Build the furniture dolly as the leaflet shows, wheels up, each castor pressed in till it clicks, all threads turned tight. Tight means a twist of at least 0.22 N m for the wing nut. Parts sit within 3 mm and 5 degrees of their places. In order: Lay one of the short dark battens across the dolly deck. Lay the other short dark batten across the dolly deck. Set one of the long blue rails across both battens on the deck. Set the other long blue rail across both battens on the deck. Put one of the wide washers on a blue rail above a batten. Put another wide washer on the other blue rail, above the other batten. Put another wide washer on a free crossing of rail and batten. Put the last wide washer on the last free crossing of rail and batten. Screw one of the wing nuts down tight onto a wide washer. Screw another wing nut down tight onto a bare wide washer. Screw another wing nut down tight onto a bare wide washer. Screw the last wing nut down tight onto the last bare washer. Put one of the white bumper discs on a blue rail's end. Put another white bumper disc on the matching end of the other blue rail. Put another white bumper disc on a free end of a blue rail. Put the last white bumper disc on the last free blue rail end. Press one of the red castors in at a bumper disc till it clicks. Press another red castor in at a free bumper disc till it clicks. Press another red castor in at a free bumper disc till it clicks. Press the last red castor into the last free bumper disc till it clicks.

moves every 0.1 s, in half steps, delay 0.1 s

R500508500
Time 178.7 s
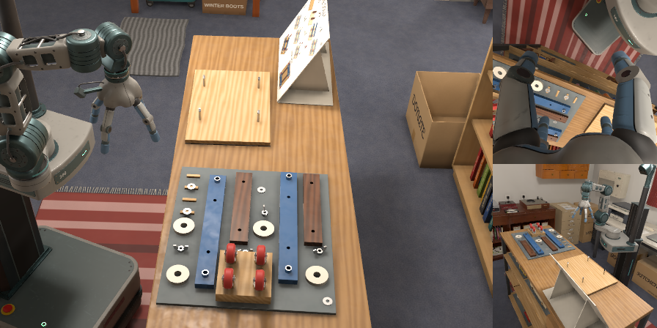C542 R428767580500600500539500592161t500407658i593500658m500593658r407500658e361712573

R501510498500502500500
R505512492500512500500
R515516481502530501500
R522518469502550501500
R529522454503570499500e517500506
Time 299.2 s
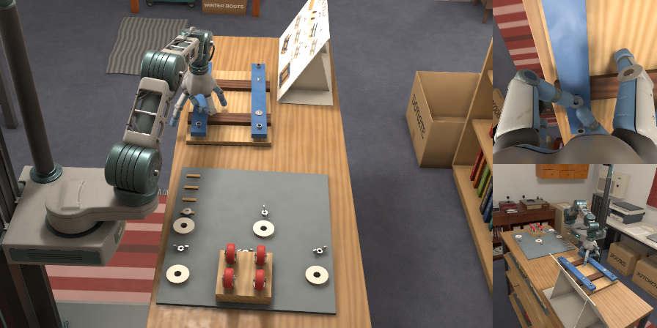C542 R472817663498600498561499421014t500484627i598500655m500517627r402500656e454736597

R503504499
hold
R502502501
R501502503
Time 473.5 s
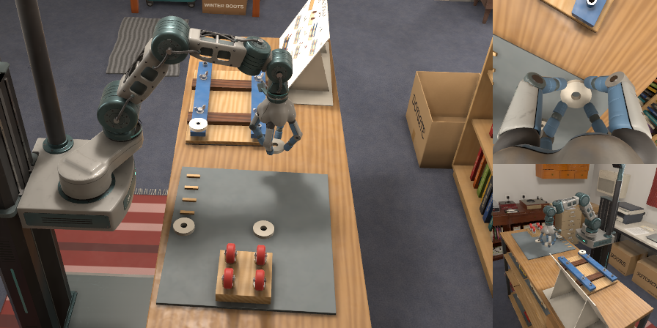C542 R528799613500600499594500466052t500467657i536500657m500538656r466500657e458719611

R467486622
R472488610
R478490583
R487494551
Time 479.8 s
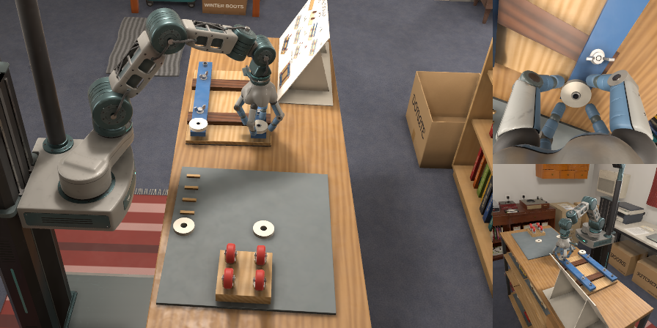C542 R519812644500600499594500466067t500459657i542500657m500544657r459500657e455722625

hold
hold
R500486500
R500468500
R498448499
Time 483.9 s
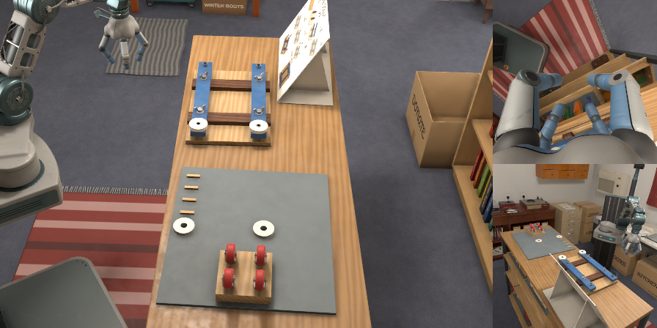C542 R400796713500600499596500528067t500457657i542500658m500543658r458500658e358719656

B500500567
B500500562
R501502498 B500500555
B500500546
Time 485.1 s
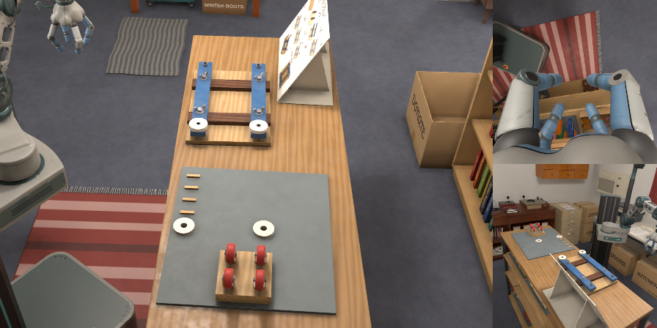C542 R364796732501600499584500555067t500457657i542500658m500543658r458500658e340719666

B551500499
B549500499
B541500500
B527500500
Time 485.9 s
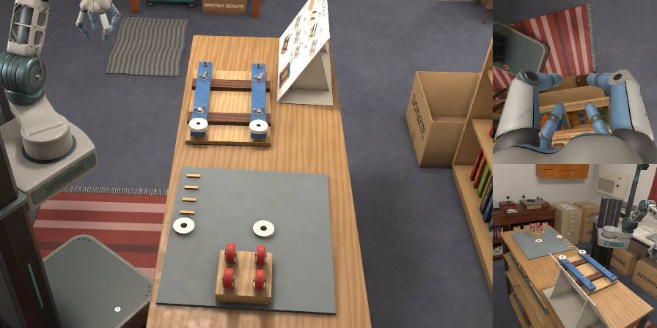C542 R382796751501600499585500553067t500457657i542500658m500543658r458500658e357719685

R506504502 B509500464
B512499455
B514499447
R503502499 B515499441
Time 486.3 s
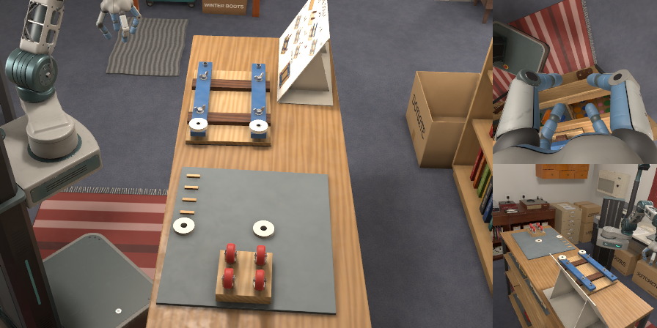C542 R406796749501600499591500541067t500457657i542500658m500543658r458500658e371719688

B517499435
B519499429
B520499425
B520498423
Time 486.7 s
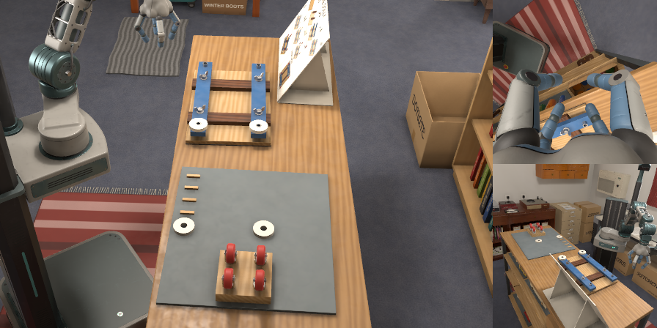C542 R442796741500600499598500521067t500457657i542500658m500543658r458500658e395719688

R501502498502502501500 B520498422
R501502498 B520498423
R501502498500500500500 B520498425
B519498427
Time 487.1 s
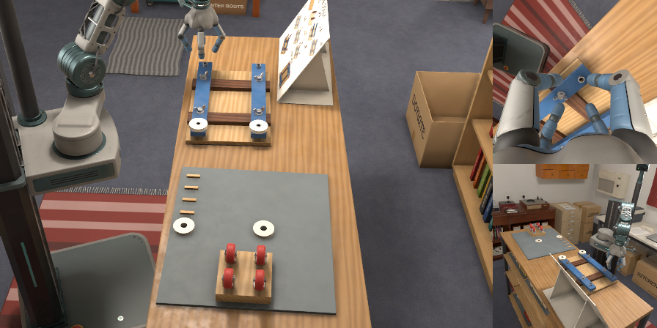C542 R480796722500600499600500496067t500457657i542500658m500543658r458500658e422719681

B518498432
R498500499 B517499438
B515499445
R497502501 B513499451
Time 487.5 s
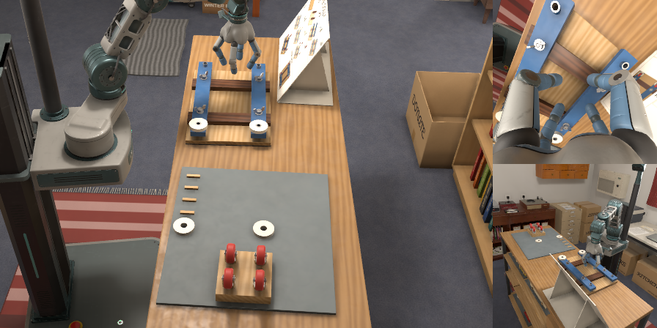C542 R507796700500600499597500477067t500457657i542500658m500543658r458500658e442719672

B511499459
R499502502 B508499469
B505499479
B503499489
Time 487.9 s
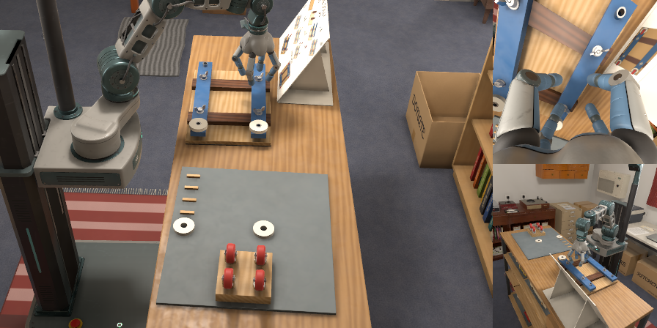C542 R518796687500600499594500467067t500457657i542500658m500543658r458500658e451719666

R497502501
hold
hold
R500502500
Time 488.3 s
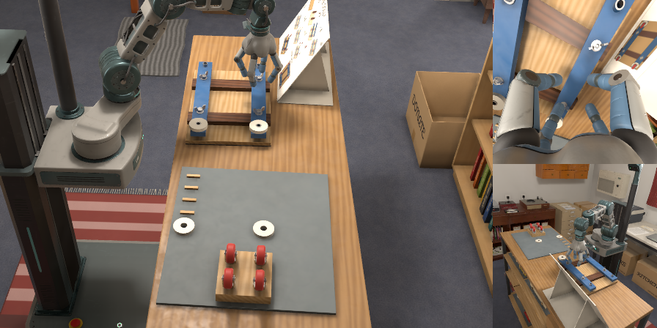C542 R519796687500600499594500466067t500457657i542500658m500543658r458500658e451719666

hold
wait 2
R501504484t500497500i503500500m500503500r497500500 B500500500
R500506462
R500508429t500498500m500502500r497500500
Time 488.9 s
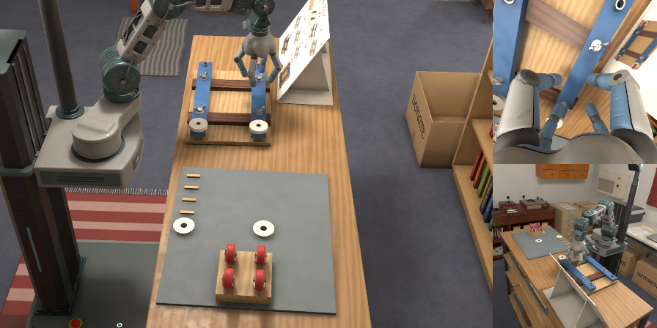C542 R519796685500600499594500466070t500456657i544500658m500544658r457500658e451719664

R501512401
R503514383
R504514375500498500500
R504514372
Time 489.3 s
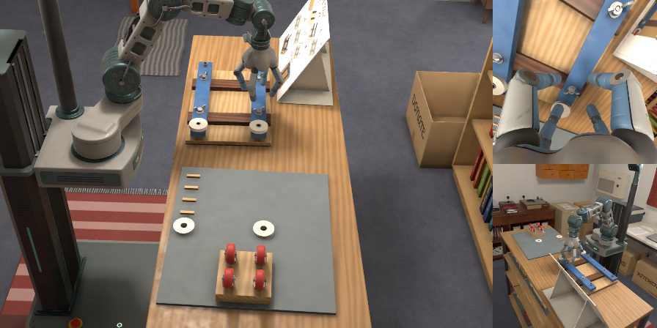C542 R519798664500600500594500467072t500454657i545500658m500545658r455500658e450715655

R502514371
R502514371
R502514371e515504455
R502514371
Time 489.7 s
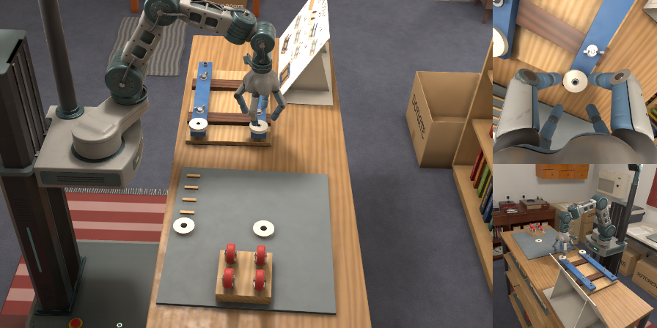C542 R520801636500600500595500467072t500454657i545500658m500545658r455500658e452715644

R502512371
R504508372500498500500
R504508372
R502506371
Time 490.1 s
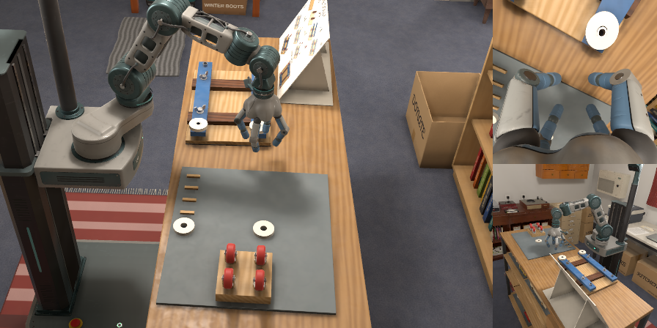C542 R521803608500600500595500468072t500454657i545500658m500545658r455500658e458716632

R502504371
R502506371
R504510372e531524429
R504516372e534532424
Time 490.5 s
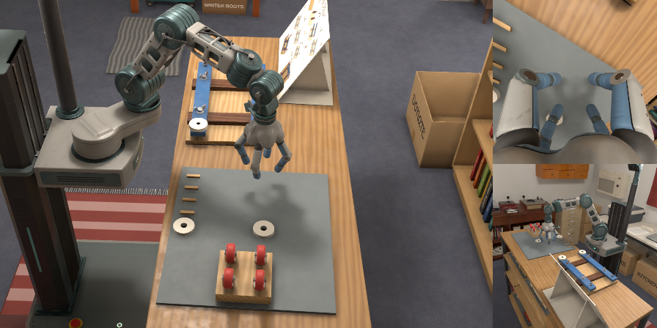C542 R521803580500600500595500468072t500454657i545500658m500545658r455500658e465720617

R502520373
R503524381498498499500
R502526392
R502522423
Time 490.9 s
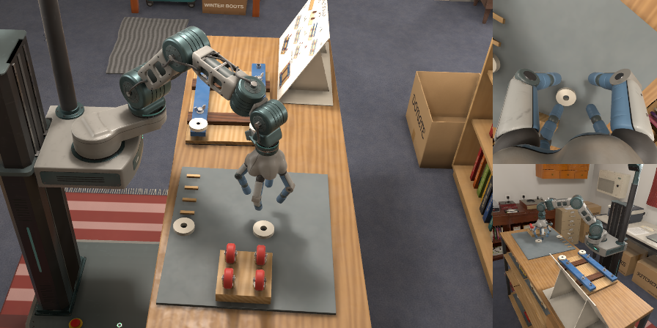C542 R522808554500600500595501469072t500454657i545500658m500545658r455500658e471726600

R501516453
R501508479
hold
hold
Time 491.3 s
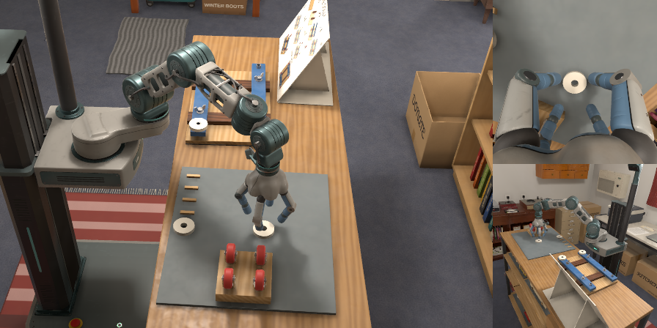C542 R522810545500600500595500469072t500454657i545500658m500545658r455500658e473728595

hold
hold
hold
R499516502
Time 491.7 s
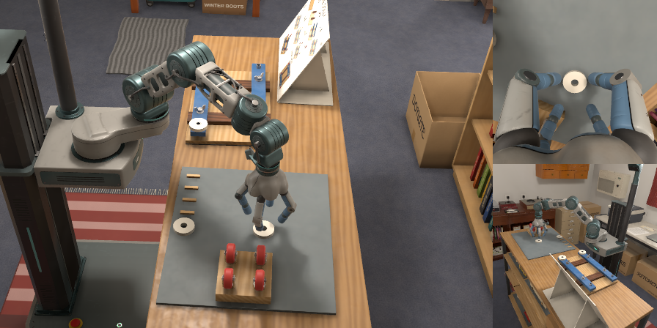C542 R522810545500600500595500469072t500454657i545500658m500545658r455500658e473728595

R499534502
R499550502
R500558500
R500548500
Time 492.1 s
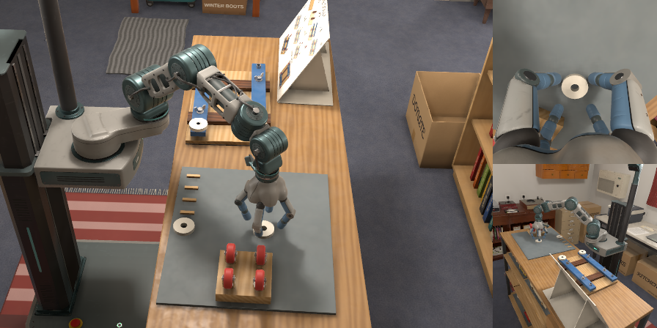C542 R522819545500600500595500469072t500454657i545500658m500545658r455500658e474731594

R500532500500500500500
R499516502
hold
hold
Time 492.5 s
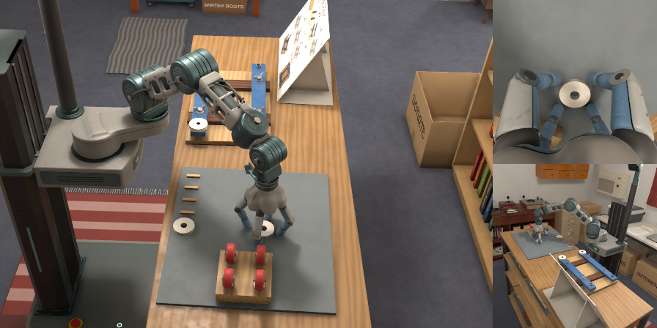C542 R522823545500600500595500469072t500454657i545500658m500545658r455500658e475732593

Rt500505500i495500500m500495500r505500500
hold
Rt500505500i495500500m500495500r505500500
Rt500505500i495500500m500495500r505500500
Rt500505500i495500500m500495500r505500500
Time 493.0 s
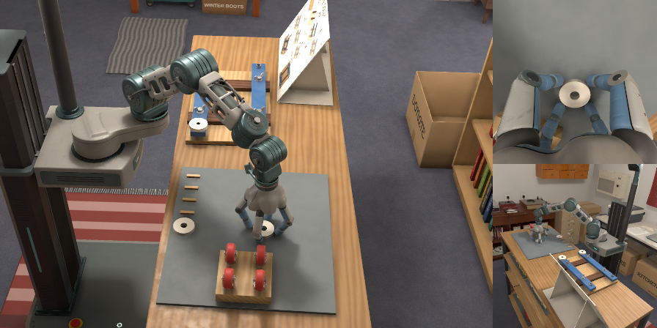C542 R522823545500600500595500469060t500461657i540500658m500540658r460500658e475732593

Rt500505500i495500500m500495500r505500500
Rt500505500i495500500m500495500r505500500
Rt500505500i495500500m500495500r505500500
Rt500501500i499500500m500498500r501500500
Rt500503499i494500498m500494498r506500498
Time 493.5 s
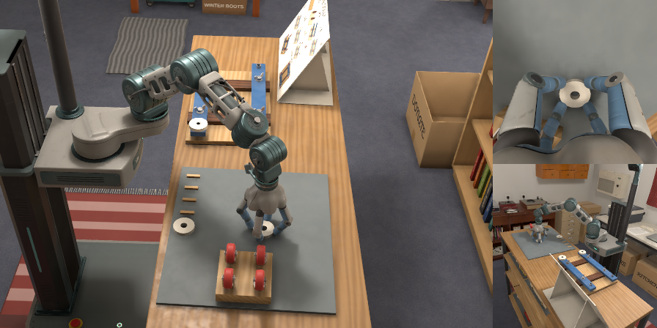C542 R522823545500600500595500469051t500466658i535500658m500535658r465500658e475732593

R500504500t500504498i493500497m500493497r507500497
hold
Ri494500498
Rr506500498
hold
R500494500
R500480500
R497462512
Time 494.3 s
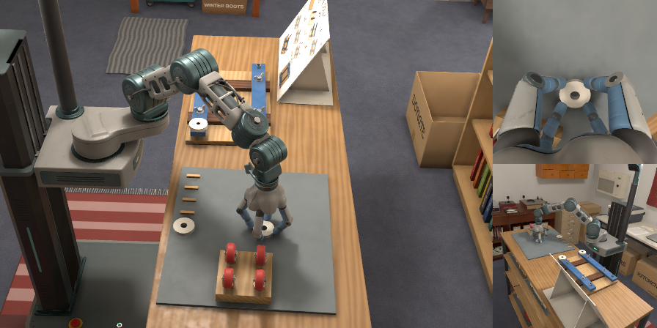C542 R522822545500600500595500469050t500466657i534500657m500535657r465500657e474731593

R491450537
R483446567
R477448595e458456580
R473456613502498501500e452460590
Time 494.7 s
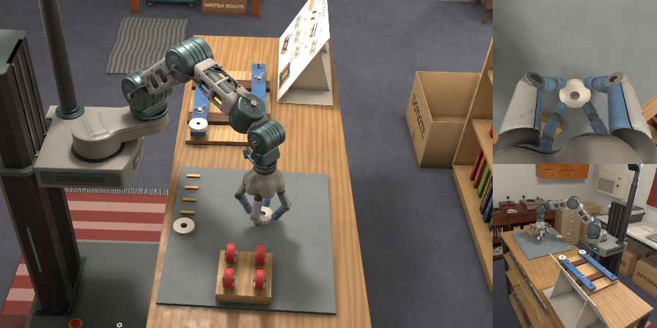C542 R519811555500600500595500469050t500466657i534500657m500535657r465500657e468723605

R470464621
R469474623499498502500
R469486623
R468496624502498501500
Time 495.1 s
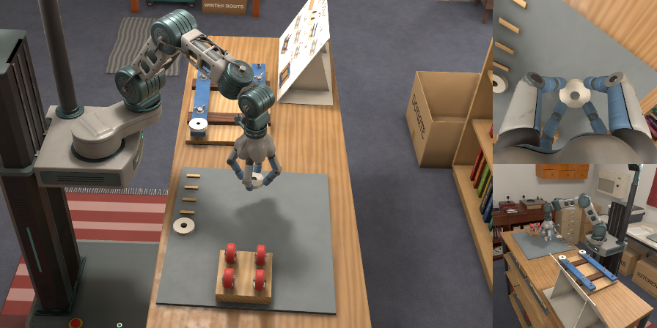C542 R513804581500600499596500471050t500466657i534500657m500535657r465500657e457716624

R467500626
R468502624502498501500
R470502625
R470500625
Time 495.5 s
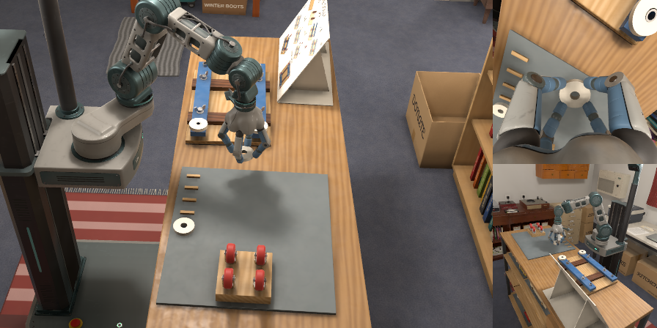C542 R506803608500600500596500472050t500466657i534500657m500535657r465500657e445711639

R468500624502498501500
R468498624
R470498625502498501500
R470498625
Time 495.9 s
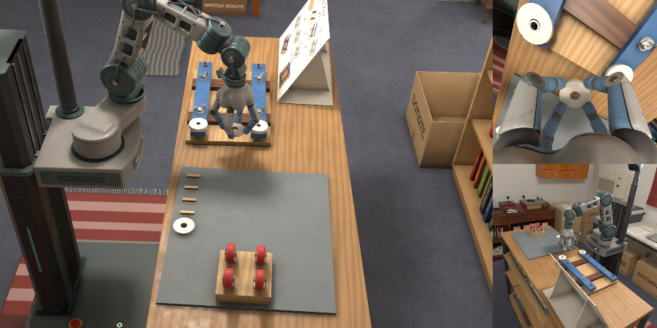C542 R499803635500600500596500473050t500466657i534500657m500535657r465500657e434709650

R469496623500498500500
R468494624500496500500e460504536
R470494625e466506535
R468494624502498501500e474504533
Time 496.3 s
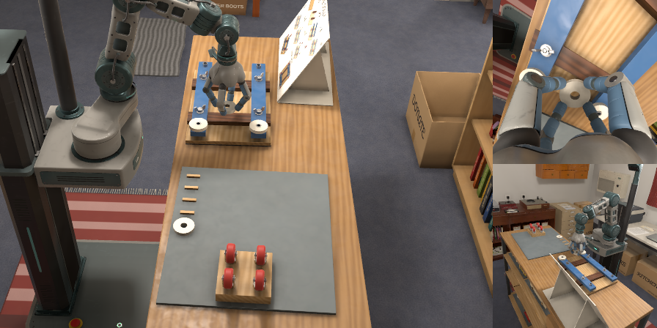C542 R493801662500600499597500474050t500466657i534500657m500535657r465500657e426709658

R469494623502498501500
R469492623
R470492625
R470492625503498499500
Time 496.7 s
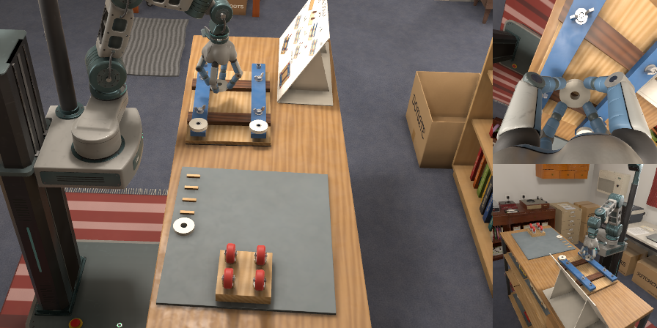C542 R486799688500600499597500475050t500466657i534500657m500535657r465500657e423710665

R469492623
R470490618502496501500
R473490613
R479494593
